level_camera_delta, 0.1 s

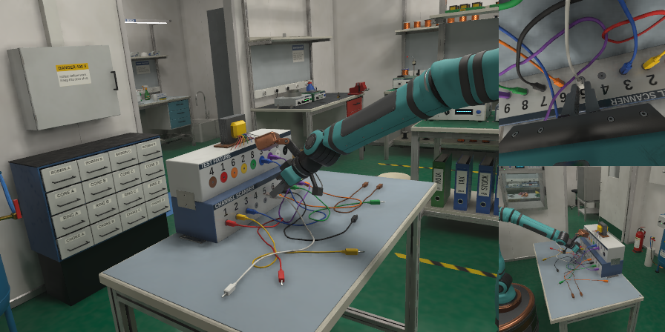R 47 403 1156, -60 67 44, -59 0 -81, 12. Camera 481, -2 26 97, 100 9 0

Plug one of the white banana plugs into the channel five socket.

R503520503500500500488
